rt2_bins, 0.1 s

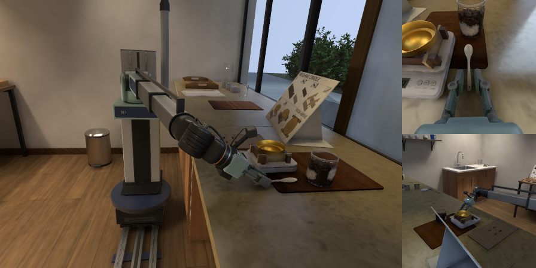R 997 444 18, -5 85 -53, 100 6 0, 22. Base. Camera 1541 178 352, -93 15 -34, 14 99 5

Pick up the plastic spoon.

0 128 128 128 128 128 128 254 128 128 128
